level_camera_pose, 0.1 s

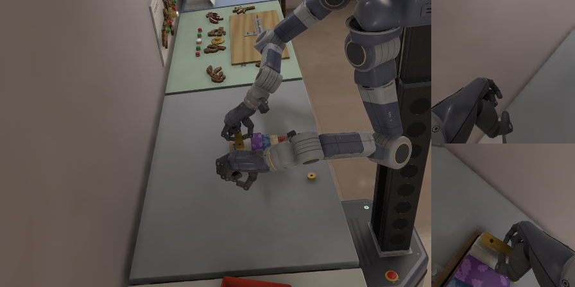R -43 881 1175, -1 100 -2, -100 -1 -2, 12, tips 16 28 106, 17 65 107, 7 45 62, -10 43 56, -22 42 51. L -72 782 863, -54 84 -4, 81 51 -28, 18, tips 17 -24 107, 17 -70 108, 6 -44 74, -10 -40 66, -21 -39 60. Base. Camera 944, -8 60 80, 99 14 0
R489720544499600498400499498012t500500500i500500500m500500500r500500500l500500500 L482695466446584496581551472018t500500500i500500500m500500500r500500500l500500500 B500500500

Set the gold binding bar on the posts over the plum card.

R489722544500600498400500498000t501511496i502488495r500499500 Li500500499m500500499
